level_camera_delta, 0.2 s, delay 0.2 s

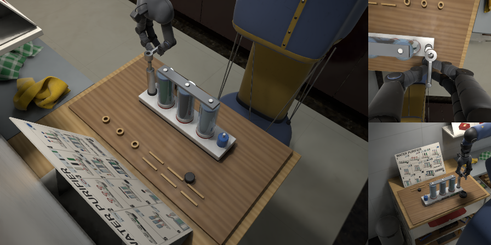R -61 549 667, -1 100 0, -76 -1 66, 6, tips 0 -15 176, 15 14 178, -15 14 177. Camera 760, 3 82 58, 100 -4 0

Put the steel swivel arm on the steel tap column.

R503503494501500501494t500523489i500481492m500483492
